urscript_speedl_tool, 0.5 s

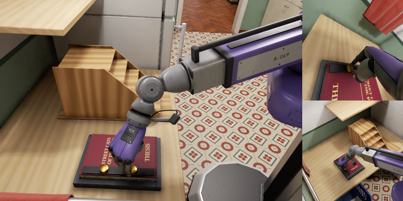R -33 518 350, 0 100 0, -49 0 -87, 0, tips 1 41 118, 17 61 122, 7 32 69, -7 28 65, -17 31 57. Base. Camera 576, 3 62 79, 100 -4 0

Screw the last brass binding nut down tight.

speedl(in_tool([0.003, -0.002, 0.001, 0.00, -0.01, -1.52]), a=5)
rq_move(253)
set_thumb([0.023, -0.007, 0.009])
set_index([-0.004, 0.021, 0.003])
set_middle([-0.002, 0.008, 0.033])
set_ring([-0.001, 0.005, 0.030])
set_little([-0.002, 0.004, 0.026])
set_base([0.000, 0.000, 0.000])
